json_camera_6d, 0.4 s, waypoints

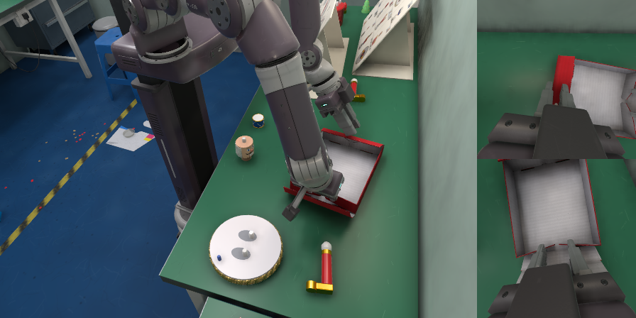R 193 72 775, 34 31 89, 85 31 -43, 44. L 291 -81 867, 57 74 36, -51 66 -54, 18. Base. Camera 661, -11 -70 -71
{"right": {"position": [0.193, 0.072, 0.775], "rotation": [0.405, -0.900, 0.162, 0.850, 0.306, -0.428], "gripper": 0.044}, "left": {"position": [0.291, -0.081, 0.867], "rotation": [0.641, -0.123, -0.758, -0.514, 0.665, -0.542], "gripper": 0.018}, "base": [0.000, 0.000, 0.000]}

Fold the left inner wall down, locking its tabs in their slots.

{"right": {"position": [0.194, 0.076, 0.779], "rotation": [0.413, -0.895, 0.172, 0.849, 0.309, -0.429], "gripper": 0.044}, "left": {"position": [0.294, -0.071, 0.878], "rotation": [0.630, -0.101, -0.770, -0.506, 0.698, -0.506], "gripper": 0.033}, "base": [0.001, 0.001, -0.001]}
